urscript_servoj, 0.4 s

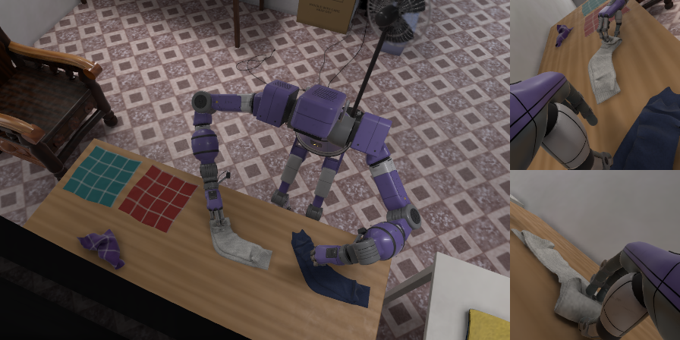R joints 62 79 -70 110 62 12 3, 494 -245 827, 46 34 -82, 66 48 58, 29, tips 15 25 124, 24 68 125, 6 69 125, -10 41 66. L joints 81 48 -32 98 90 -89 -37, 512 194 962, 1 0 -100, -26 97 0, 24, tips 15 -19 124, 15 -74 125, 7 -43 74, -10 -40 66. Torso joints 387. Base. Camera 948 116 2184, -47 -21 -86, -43 90 1
servoj([1.0855, 1.3736, -1.2171, 1.9134, 1.0897, 0.2108, 0.0577]) # right
rq_move(179) # right
set_thumb([0.015, 0.025, 0.124]) # right
set_index([0.024, 0.068, 0.125]) # right
set_middle([0.006, 0.069, 0.125]) # right
set_ring([-0.010, 0.041, 0.066]) # right
servoj([1.4201, 0.8309, -0.5643, 1.7161, 1.5783, -1.5603, -0.6475]) # left
rq_move(191) # left
set_thumb([0.015, -0.019, 0.124]) # left
set_index([0.015, -0.074, 0.125]) # left
set_middle([0.007, -0.043, 0.074]) # left
set_ring([-0.010, -0.040, 0.066]) # left
set_torso([0.387])
set_base([0.000, 0.000, 0.0000])

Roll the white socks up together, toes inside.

servoj([1.0884, 1.3645, -1.2208, 1.9031, 1.0814, 0.2118, 0.0629]) # right
rq_move(208) # right
set_thumb([0.015, 0.030, 0.124]) # right
set_index([0.024, 0.061, 0.125]) # right
set_middle([0.006, 0.062, 0.125]) # right
